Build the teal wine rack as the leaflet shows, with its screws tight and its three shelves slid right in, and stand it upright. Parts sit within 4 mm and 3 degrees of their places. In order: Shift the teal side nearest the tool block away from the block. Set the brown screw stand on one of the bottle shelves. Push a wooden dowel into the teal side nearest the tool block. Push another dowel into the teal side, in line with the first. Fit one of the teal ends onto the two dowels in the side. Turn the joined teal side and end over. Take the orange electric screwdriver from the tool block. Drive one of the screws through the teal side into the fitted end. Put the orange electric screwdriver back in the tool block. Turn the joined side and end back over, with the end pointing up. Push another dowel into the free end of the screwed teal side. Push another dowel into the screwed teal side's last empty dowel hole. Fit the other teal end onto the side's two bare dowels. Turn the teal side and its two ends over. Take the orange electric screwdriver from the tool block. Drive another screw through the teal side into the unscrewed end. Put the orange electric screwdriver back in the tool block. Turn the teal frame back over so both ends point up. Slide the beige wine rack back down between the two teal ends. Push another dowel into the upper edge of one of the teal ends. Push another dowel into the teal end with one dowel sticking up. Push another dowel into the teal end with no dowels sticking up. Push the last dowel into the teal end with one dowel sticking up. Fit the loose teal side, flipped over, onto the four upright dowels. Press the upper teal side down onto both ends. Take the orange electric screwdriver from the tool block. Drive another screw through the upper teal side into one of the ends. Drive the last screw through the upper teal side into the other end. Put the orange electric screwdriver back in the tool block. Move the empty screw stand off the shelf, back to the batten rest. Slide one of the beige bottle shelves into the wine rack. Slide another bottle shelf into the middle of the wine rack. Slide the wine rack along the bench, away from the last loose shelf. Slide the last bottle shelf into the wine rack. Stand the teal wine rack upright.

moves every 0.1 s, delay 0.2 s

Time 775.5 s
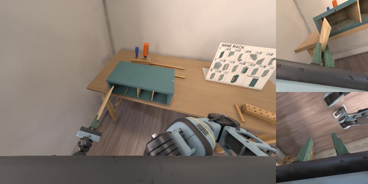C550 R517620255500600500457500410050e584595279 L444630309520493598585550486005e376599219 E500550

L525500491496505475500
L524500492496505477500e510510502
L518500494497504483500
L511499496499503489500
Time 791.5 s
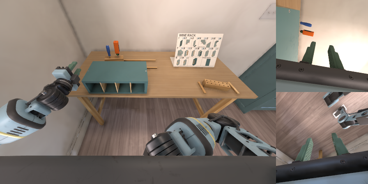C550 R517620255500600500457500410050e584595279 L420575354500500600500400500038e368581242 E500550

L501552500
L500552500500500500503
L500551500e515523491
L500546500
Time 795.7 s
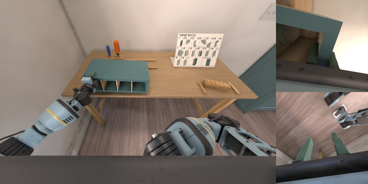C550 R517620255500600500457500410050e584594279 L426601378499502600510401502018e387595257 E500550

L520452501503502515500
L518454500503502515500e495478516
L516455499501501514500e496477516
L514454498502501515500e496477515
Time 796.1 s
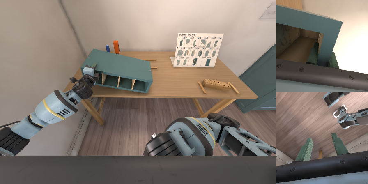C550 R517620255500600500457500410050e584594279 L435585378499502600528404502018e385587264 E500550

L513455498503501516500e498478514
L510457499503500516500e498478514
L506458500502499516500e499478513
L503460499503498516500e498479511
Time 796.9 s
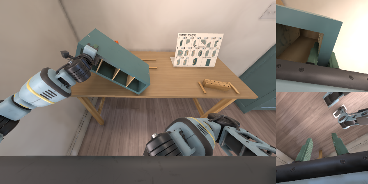C550 R517620255500600500457500410050e584594279 L443557378502503600562421501018e384570274 E500550

L511470500503497517500e508484513
L519473500503498517500e513485516
L526476500503499517500e516486518
L533479499503499516500e521488520
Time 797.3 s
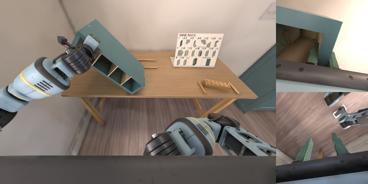C550 R517620255500600500457500410050e584594279 L449547378501502600576435501018e387563279 E500550

L537482499502499515500e525488521
L538484499502499515500e528488520
L538486499502499515500e529489518
L539489499502499515500e530489517
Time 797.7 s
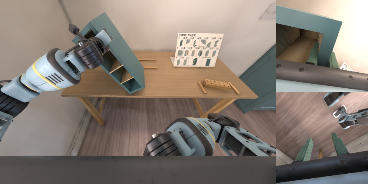C550 R517620255500600500457500410050e584594279 L464542378501502600586449500018e397559288 E500550

L539491500502499515500e532488517
L538493500502499515500e531489515
L537495501502500514500e530489512
L534498501501500513500e529490510
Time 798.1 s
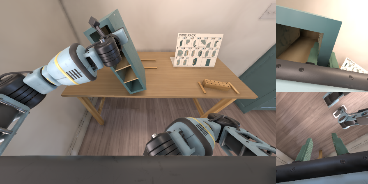C550 R517620255500600500457500410050e584595279 L481540378500501600594465500018e411555295 E500550

L530499501501499512500e527492508
L527501501501499511500e525493507
L524501501501499511500e523493505
L521502502501499510500e521493504
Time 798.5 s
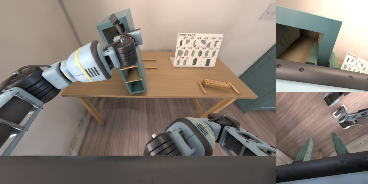C550 R517620255500600500457500410050e584595279 L494540378501501600597476500018e420553298 E500550

L518503502501499509500
L514503502501499508500
L511504503501499507500
L509504504501499507500
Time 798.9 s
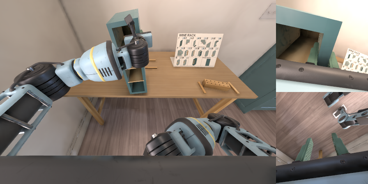C550 R517620255500600500457500410050e584595279 L504541377501501600599487499018e431551300 E500550

L509505503501499507500
L509505504501498506500
L509504503500498506500
L509502501499499506500
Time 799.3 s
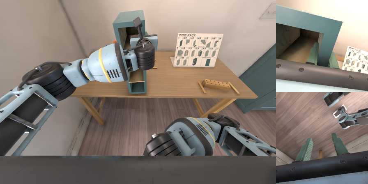C550 R517620255500600500457500410050e584595279 L510543378501499600600493499018e436551300 E500550

L509502500499499505500
L506501501499499504500
L503500501
hold
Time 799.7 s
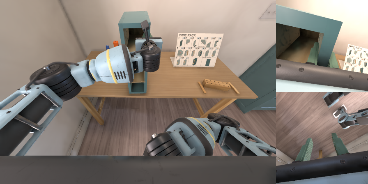C550 R517620255500600500457500410050e584595279 L514545378501499600600498499018e440551300 E500550

L498499501499499502500
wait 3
L497500501
L497501501
L497503501
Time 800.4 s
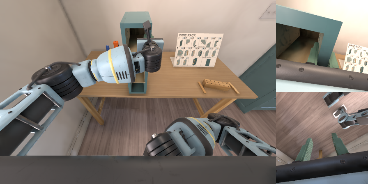C550 R517620255500600500457500410050e584595279 L515545378502499600600499498018e440551300 E500550

hold
L496503502
L496503503498498501500
hold
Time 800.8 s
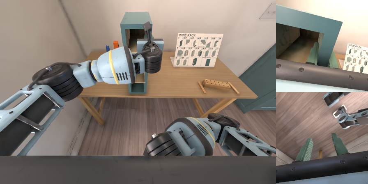C550 R517620255500600500457500410050e584595279 L515546377502498600600499498018e440551300 E500550

hold
hold
L495504504
L495505504
L495507504
L495508504
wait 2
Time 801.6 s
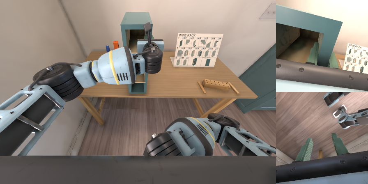C550 R517620255500600500457500410050e584595279 L516546377501498600600499499018e441552300 E500550

hold
L499498501500500500500
hold
hold
hold
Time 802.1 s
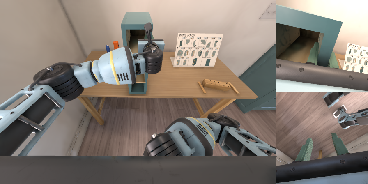C550 R517620255500600500457500410050e584595279 L516546377502498600600500498018e441551300 E500550

L500497499
hold
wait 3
L498502500499500500532
L494507502498499500500
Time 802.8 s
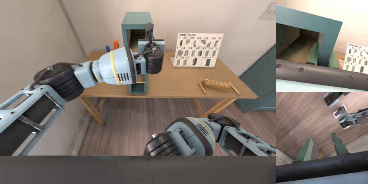C550 R517620255500600500457500410050e584595279 L516546377501498600600500499018e442551300 E500550

L493511503
L496510503498499501500
hold
hold
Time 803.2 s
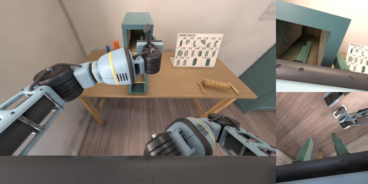C550 R517620255500600500457500410050e584595279 L514548378500500600600500500050e441552300 E500550

L501501499
hold
hold
L500500499
L500500495
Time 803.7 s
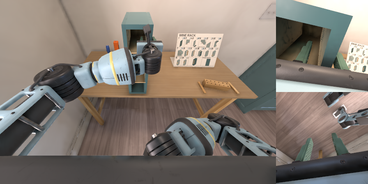C550 R517620255500600500457500410050e584595279 L514548378500500600600500500050e441552300 E500550

L500500490
L501499480
L502498467501500499500
L502497458
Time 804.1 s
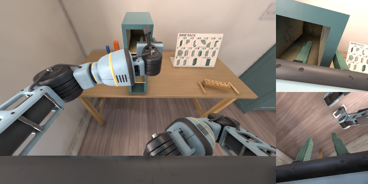C550 R517620255500600500457500410050e584595279 L515548373500500600600500500050e440553300 E500550

L501497455501500500500
L501497455501501500500
L501498456
L501498463
